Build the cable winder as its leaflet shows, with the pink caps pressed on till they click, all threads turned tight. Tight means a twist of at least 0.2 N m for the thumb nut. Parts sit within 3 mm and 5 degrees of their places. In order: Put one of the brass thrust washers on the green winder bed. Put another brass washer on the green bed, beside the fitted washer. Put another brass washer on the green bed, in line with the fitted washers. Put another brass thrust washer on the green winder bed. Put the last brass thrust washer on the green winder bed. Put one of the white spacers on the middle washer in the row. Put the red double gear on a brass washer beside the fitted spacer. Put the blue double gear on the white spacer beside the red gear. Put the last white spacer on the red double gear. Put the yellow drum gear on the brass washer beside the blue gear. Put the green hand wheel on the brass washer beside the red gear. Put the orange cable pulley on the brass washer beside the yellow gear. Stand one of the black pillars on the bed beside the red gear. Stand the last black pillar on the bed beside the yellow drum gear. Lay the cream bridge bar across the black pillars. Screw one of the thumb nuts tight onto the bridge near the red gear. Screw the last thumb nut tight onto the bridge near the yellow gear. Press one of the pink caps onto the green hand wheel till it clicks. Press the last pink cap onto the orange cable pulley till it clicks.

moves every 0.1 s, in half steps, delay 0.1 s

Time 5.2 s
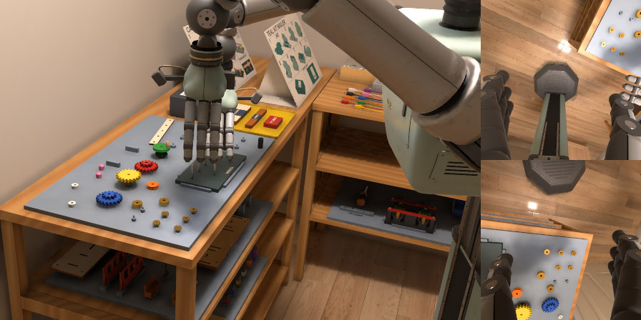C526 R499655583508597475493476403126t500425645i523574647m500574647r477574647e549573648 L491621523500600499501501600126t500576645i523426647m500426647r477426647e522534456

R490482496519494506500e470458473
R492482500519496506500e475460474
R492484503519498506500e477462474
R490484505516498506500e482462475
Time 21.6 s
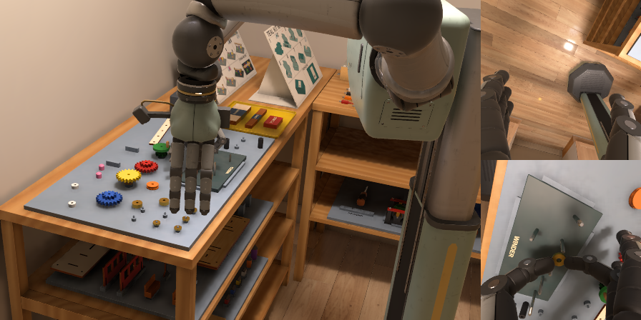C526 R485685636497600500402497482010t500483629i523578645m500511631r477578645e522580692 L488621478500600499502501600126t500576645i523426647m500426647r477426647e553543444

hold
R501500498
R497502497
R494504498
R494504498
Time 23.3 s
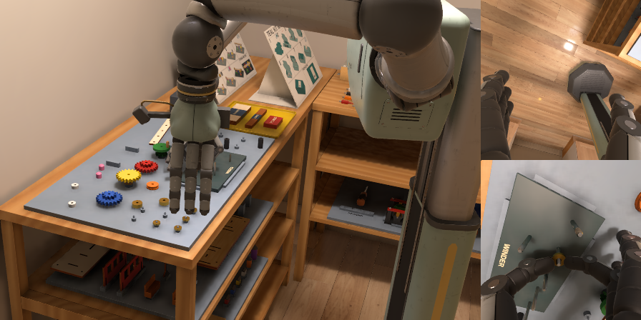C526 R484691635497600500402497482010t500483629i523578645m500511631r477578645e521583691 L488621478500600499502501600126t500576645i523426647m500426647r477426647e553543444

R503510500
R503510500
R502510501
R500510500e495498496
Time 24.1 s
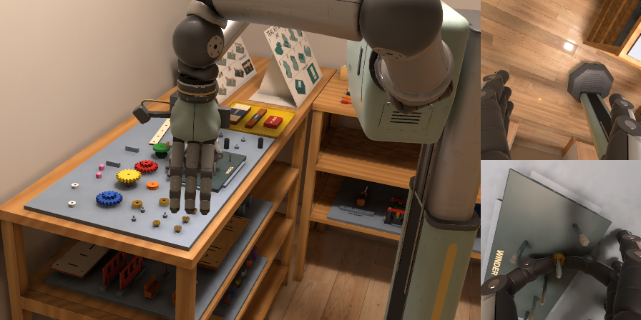C526 R484696635497600500402497482010t500483629i523578645m500511631r477578645e520585689 L488621478500600499502501600126t500576645i523426647m500426647r477426647e553543444

R503510500
R502510501
R502508501
R502498501
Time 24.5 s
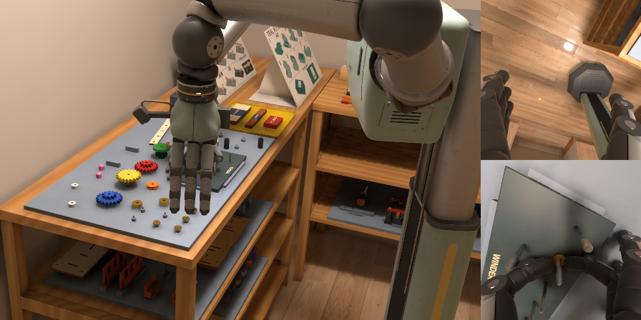C526 R484698635497600500402497482011t500483629i523578645m500511631r477578645e519586689 L488621478500600499502501600126t500576645i523426647m500426647r477426647e553543444

hold
hold
hold
hold
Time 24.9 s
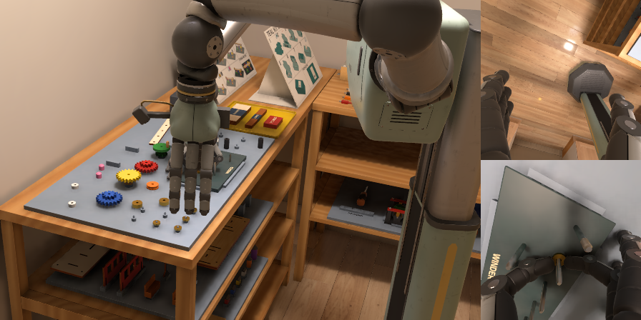C526 R484698635497600500402497482010t500483629i523578645m500511631r477578645e519586689 L488621478500600499502501600126t500576645i523426647m500426647r477426647e553543444

hold
Rt500504498m500493496
Rt500501499m500498499
Rt500499500m500501500
hold
Rt500498500m500502500
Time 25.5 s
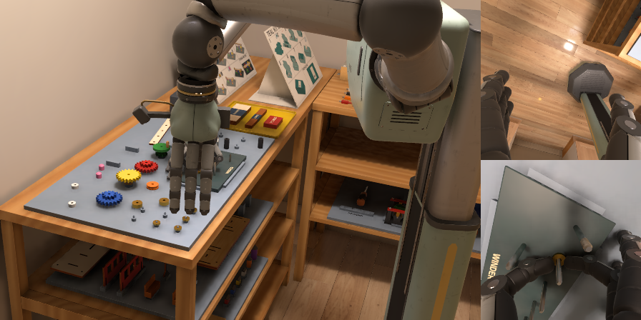C526 R484698635497600500402497482012t500482629i523578645m500512631r477578645e519586689 L488621478500600499502501600126t500576645i523426647m500426647r477426647e553543444

Rt500497500i500507496m500505500r500507496
Rt500494500i500514492m500508500r500514492
Rt500493500i500517490m500509500r500517490
Rt500495500i500517489r500517489
Rt500498500i500511492r500511492
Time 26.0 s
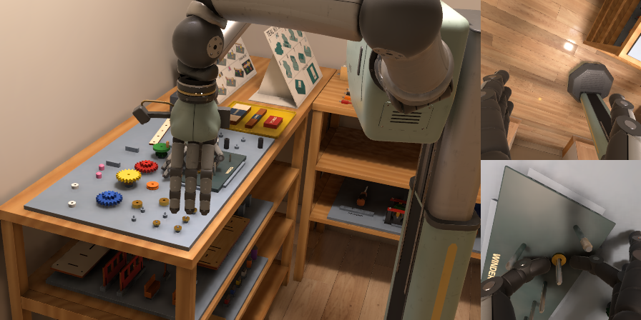C526 R484698635497600500402497482025t500477629i523592638m500519631r477592638e519586689 L488621478500600499502501600126t500576645i523426647m500426647r477426647e553543444

Ri500506495r500506495
Ri500504496r500504496
Ri500503497r500503497
R503492500i500504497r500504497
R503482500i500503498r500503498
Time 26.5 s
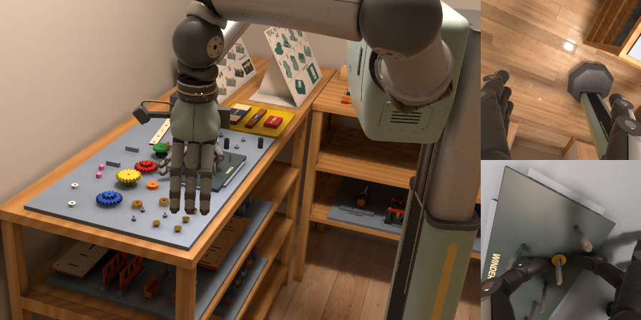C526 R484698635497600500402497482028t500476629i523599633m500522631r477599633e519586689 L488621478500600499502501600126t500576645i523426647m500426647r477426647e553543444

R501462498i500504496r500504496
R501442496i500501499r500501499
R500432479500498500500i500502498r500502498
R500434457500496500500
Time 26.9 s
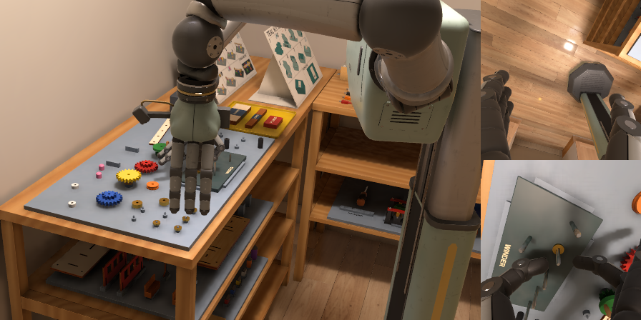C526 R484686633497600500402496481028t500476629i523600631m500522631r477600631e520581690 L488621478500600499502501600126t500576645i523426647m500426647r477426647e553543444

R497452431500492500500e464472453
R494474410500490500500e450482430
R494488391500488500500e443496413
R494500386500488500500e446506410
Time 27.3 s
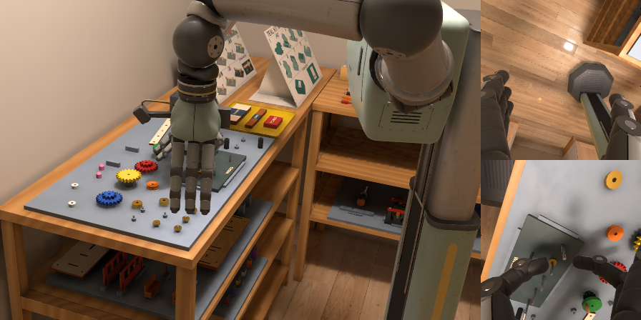C526 R483679618496600499403496476028t500476629i523601631m500522631r477601631e514577682 L488621478500600499502501600126t500576645i523426647m500426647r477426647e553543444

R494516386500488500500e450516403
R494528386500488500500e455524394
R494544388500488500500e462536392
R494554394499488502500e472540393
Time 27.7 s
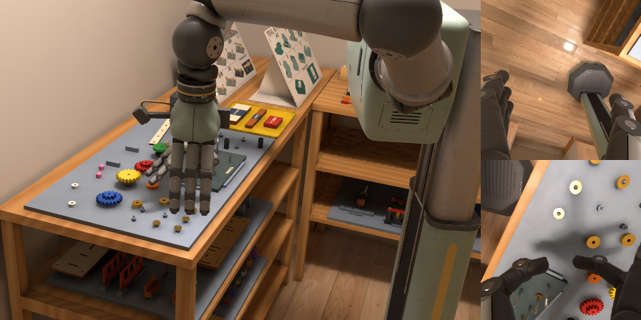C526 R481685590497600500406497466028t500476629i523601631m500522631r477601631e501581654 L488621478500600499502501600126t500576645i523426647m500426647r477426647e553543444

R497554409499490502500
R497544431499492502500
R499530459499494502500
R499514483
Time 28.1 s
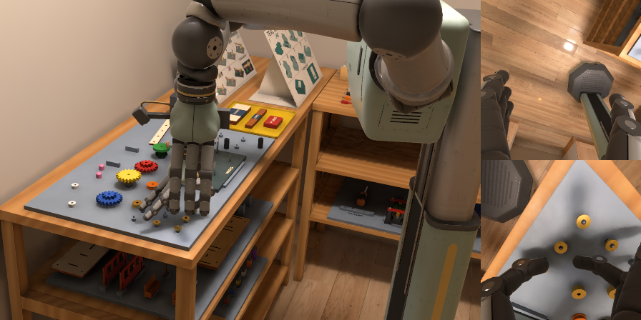C526 R480695574497600499408497460028t500476629i523601631m500522631r477601631e499589638 L488621477500600499502501600126t500576645i523426647m500426647r477426647e553543444

hold
hold
hold
hold
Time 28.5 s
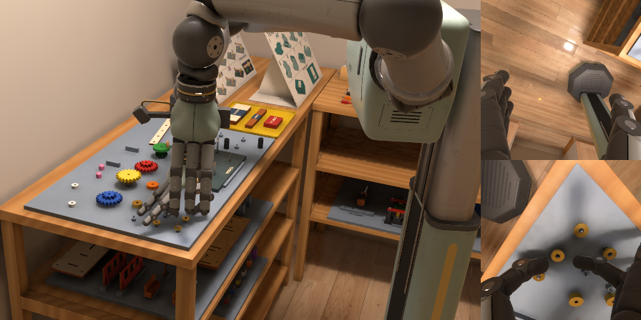C526 R480696573497600499408497460028t500476629i523601631m500522631r477601631e499589637 L488621478500600499502501600126t500576645i523426647m500426647r477426647e553543444

R504502501
R506506502
R506510505
R503510505
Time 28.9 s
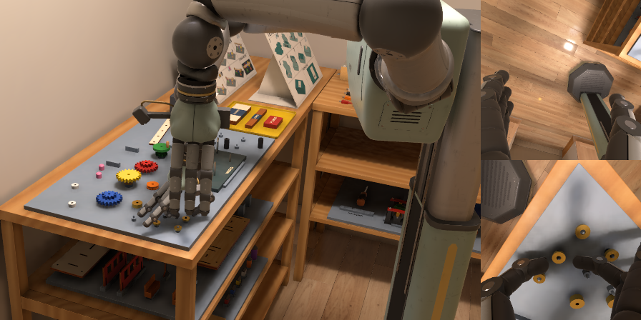C526 R480697573497600499409496460028t500476629i523601631m500522631r477601631e499590638 L488621478500600499502501600126t500576645i523426647m500426647r477426647e553543444

R502508501
R502506501
hold
hold
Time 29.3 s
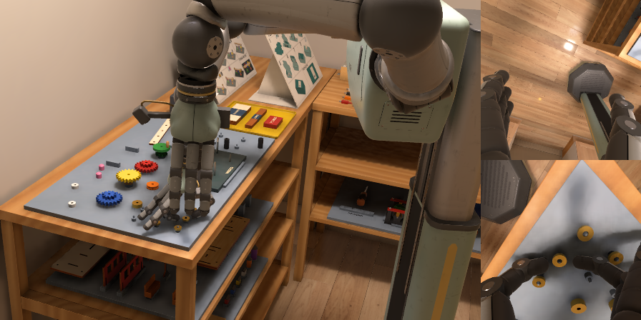C526 R480699573497600499408497460028t500476629i523601631m500522631r477601631e499591637 L488621478500600499502501600126t500576645i523426647m500426647r477426647e553543444

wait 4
R503498503
hold
hold
hold
Rt500504500i500502498m500496500r500502498
R502498501t500505500m500495500
Rm500495500
Rt500504500i500502498m500495500r500502498
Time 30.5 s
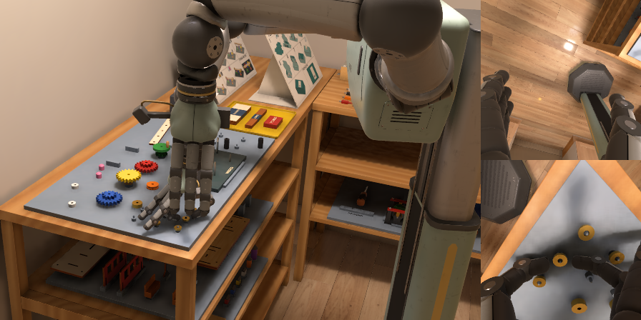C526 R480699574497600499408496460024t500478629i523601631m500520631r477601631e499591638 L488621478500600499502501600126t500576645i523426647m500426647r477426647e553543444

Rt500503500m500495500
Rt500503500m500495500
Rt500503500m500495500
Rt500504500m500494500
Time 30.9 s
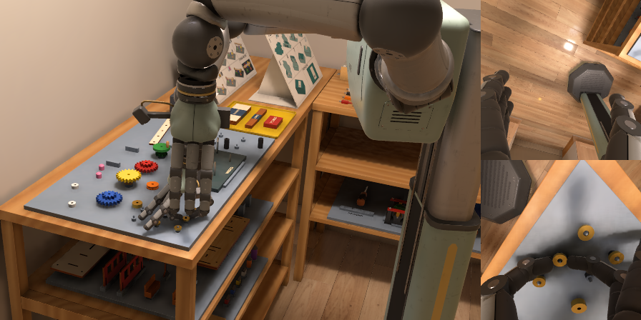C526 R480699574497600499408496460014t500482629i523600631m500514631r477600631e499591638 L488621478500600499502501600126t500576645i523426647m500426647r477426647e553543444

Rt500500499i500502498m500497498r500502498
R502500501t500502497i500500499m500495496r500500499
Ri500498502r500498502
Rt500504498i500497502m500494497r500497502
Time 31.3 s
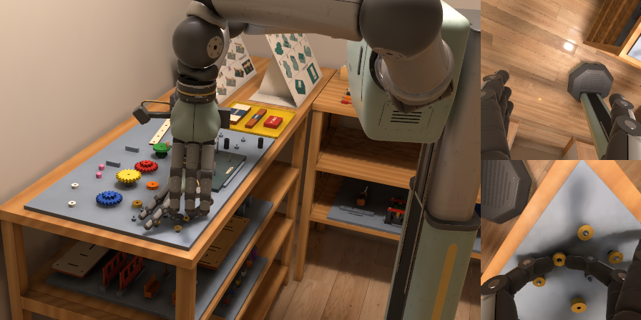C526 R480699573497600499408496460012t500482629i523598633m500512630r477598633e499591638 L488621478500600499502501600126t500576645i523426647m500426647r477426647e553543444

Ri500498502r500498502
Rt500505498i500497502m500493497r500497502
Rt500506498i500494505m500492496r500494505
hold
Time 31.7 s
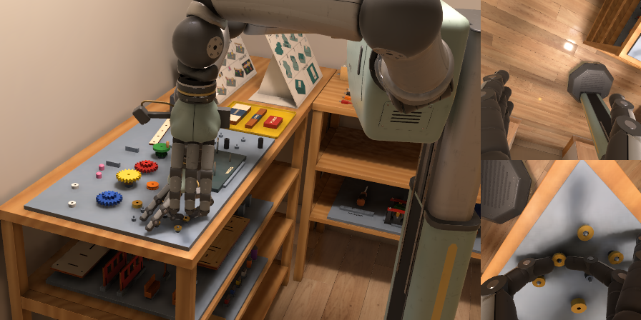C526 R480699573497600499408496460012t500483629i523595635m500512630r477595635e499591638 L488621478500600499502501600126t500576645i523426647m500426647r477426647e553543444

Ri500493504m500491496r500493504
R502496501
R502492501i500496502r500496502
R502476501i500494503r500494503
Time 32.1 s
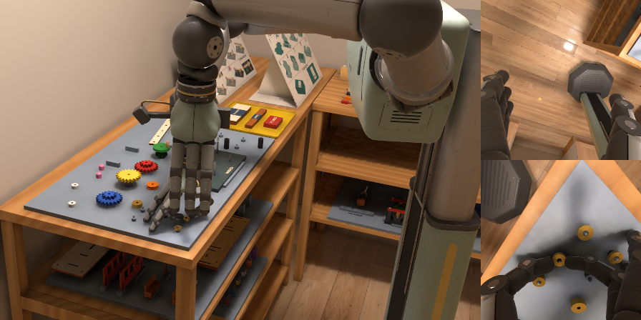C526 R480698573497600499408496460011t500483629i523587641m500512631r477587641e499591638 L488621478500600499502501600126t500576645i523426647m500426647r477426647e553543444

R503456503i500493504r500493504
R503440505e498460509
R504430511i500495502r500495502e500454516
R505434528500502500500e502458534
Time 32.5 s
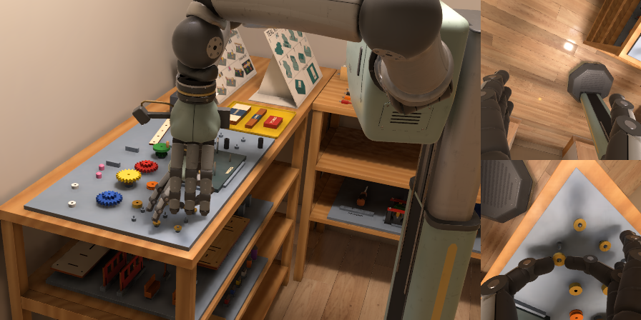C526 R480687574496600499409496460011t500483629i523580644m500512631r477580644e499583641 L488621478500600499502501600126t500576645i523426647m500426647r477426647e553544444

R507450549498504499500e508468552
R509470572498508499500
R512486590501510498500
R513492604501510498500
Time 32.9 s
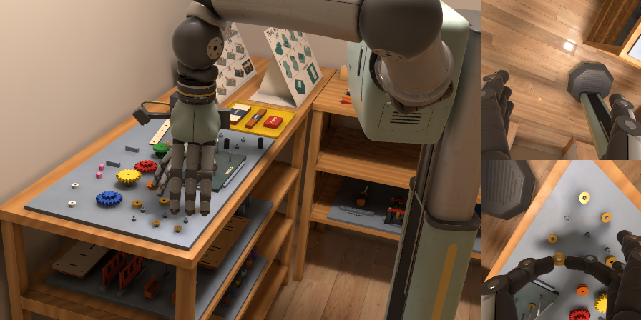C526 R482679588497600499407496465011t500483629i523578645m500512631r477578645e502578655 L488621478500600499502501600126t500576645i523426647m500426647r477426647e553543444

R514498608500508500500e533494596
R516500607500508500500e539492592
R514500605500510500500e542496582
R513500607501510498500e548498585
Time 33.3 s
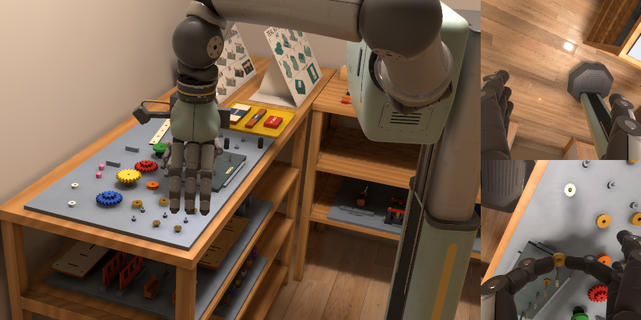C526 R484679609497600499405496470011t500483629i523578645m500512631r477578645e508577671 L488621478500600499502501600126t500576645i523426647m500426647r477426647e553544444

R514500608501510498500e554500582
R513502607500510500500e559502578
R514510605500510500500e560506571
R513518591500508500500e553512557
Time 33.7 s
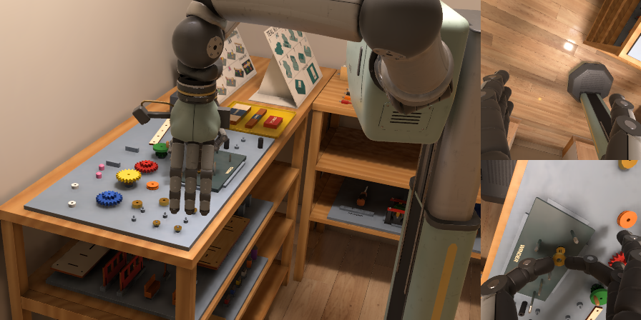C526 R486680632497600499403497477011t500483629i523578645m500512631r477578645e520577689 L488621478500600499502501600126t500576645i523426647m500426647r477426647e553544444

R509528572500506500500e539512540
R506528548502506501500
R504518525
R504510511
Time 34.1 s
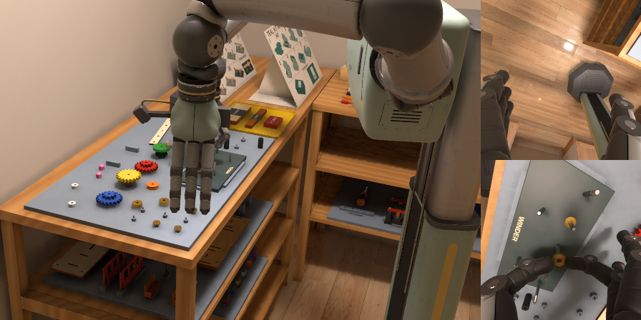C526 R488686646497600499402497482011t500483629i523578645m500512631r477578645e530580699 L488621478500600499502501600126t500576645i523426647m500426647r477426647e553543444

hold
hold
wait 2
R501498498
hold
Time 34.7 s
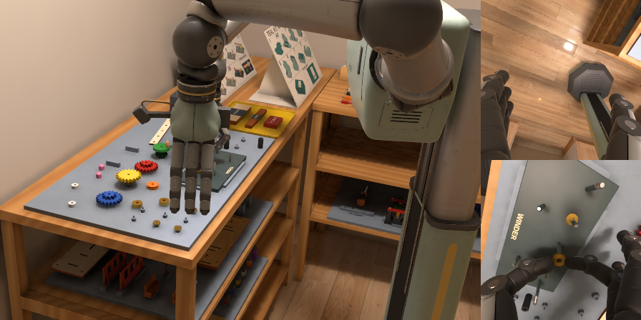C526 R488686646497600500402497482011t500483629i523578645m500512631r477578645e530580700 L488621478500600499502501600126t500576645i523426647m500426647r477426647e553543444

R501498498
hold
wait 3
R502502501
R502504501
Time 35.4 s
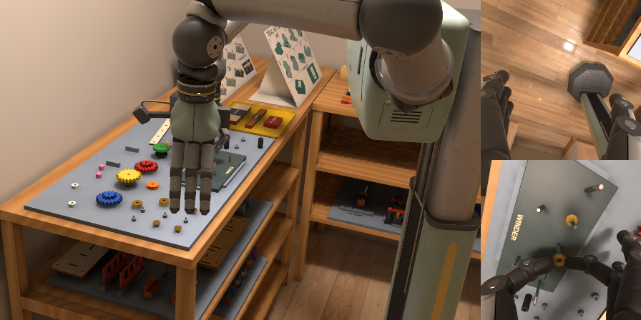C526 R488686646497600500402497482011t500483629i523578645m500512631r477578645e530580699 L488621478500600499502501600126t500576645i523426647m500426647r477426647e553543444

R502504501
R502504501
R502504501
R503506500
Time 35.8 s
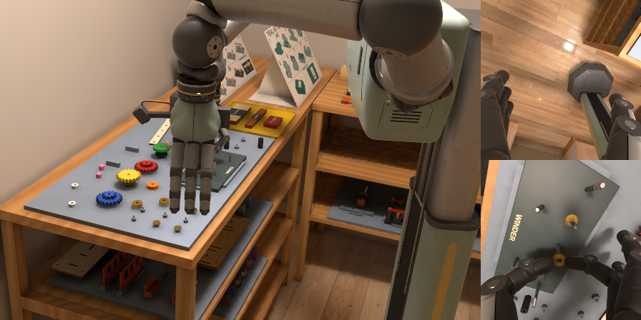C526 R488688646497600500402497482011t500483629i523578645m500512631r477578645e529581699 L488621478500600499502501600126t500576645i523426647m500426647r477426647e553543444

R503506500
R503506500
R502508501
R502510501
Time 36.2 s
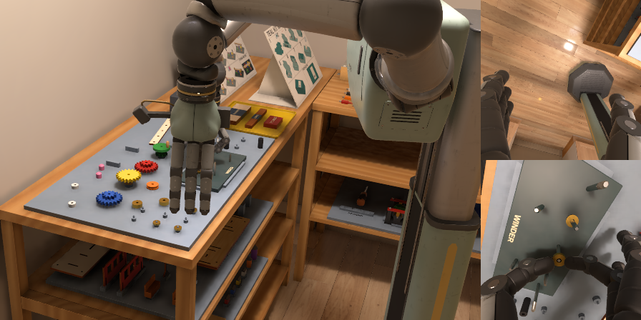C526 R488689646497600500402497482011t500483629i523578645m500512631r477578645e529582699 L488621478500600499502501600126t500576645i523426647m500426647r477426647e553543444

R503510500
R503510500
R502510501
R502510501
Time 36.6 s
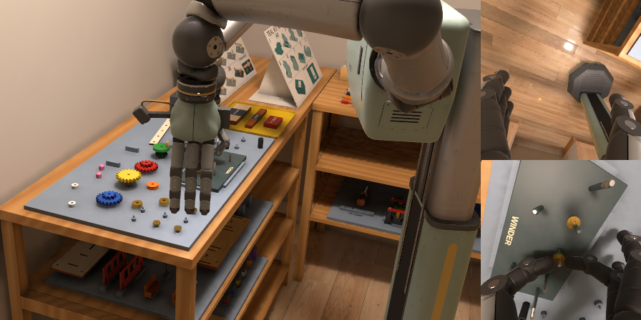C526 R488691646497600499402497482011t500483629i523578645m500512631r477578645e529583699 L488621478500600499502501600126t500576645i523426647m500426647r477426647e553543444

R503510500
R503508500
R502508501
R502510501
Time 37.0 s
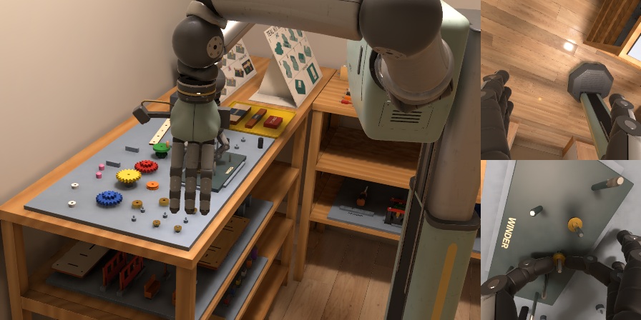C526 R488694646497600500402497482011t500483629i523578645m500512631r477578645e528584698 L488621478500600499502501600126t500576645i523426647m500426647r477426647e553543444

R503510500
R503510500
R502510501
R502510501
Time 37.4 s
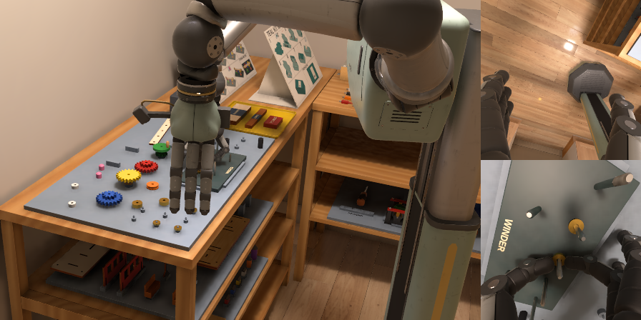C526 R488697646497600500402497482011t500483629i523578645m500512631r477578645e528586698 L488621478500600499502501600126t500576645i523426647m500426647r477426647e553543444

R500510500
R503506500
R502498501
hold
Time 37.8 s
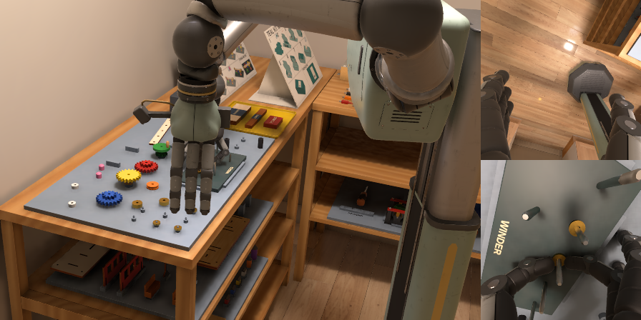C526 R488698646496600500402496482011t500483629i523578645m500512631r477578645e528586698 L488621478500600499502501600126t500576645i523426647m500426647r477426647e553543444

hold
hold
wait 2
Rt500504498i500499500m500494497r500499500
Rt500502499i500499500m500497499r500499500
